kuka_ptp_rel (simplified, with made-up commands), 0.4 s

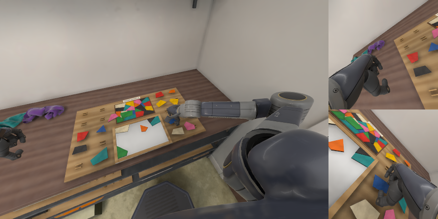R joints 64 82 -110 117 39 -54 62, 453 -205 868, 1 -2 -100, 99 15 0, 28, tips 16 17 107, 16 76 108, 6 43 74, -10 40 66, -22 39 59. L joints 95 93 -83 110 78 -63 30, 432 416 1010, -1 0 -100, -98 -19 1, 18, tips 16 -23 106, 17 -70 107, 6 -44 74, -10 -40 66, -21 -39 60. Torso joints 557. Base. Camera 106 -25 1415, 61 -22 -76, -34 -94 0

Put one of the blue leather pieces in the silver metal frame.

R: PTP_REL {A1 0.09, A2 -2.21, A3 -1.75, A4 -1.07, A5 -2.86, A6 0.65, A7 0.36}
R: GRIP(27.4)
L: GRIP(18.4)
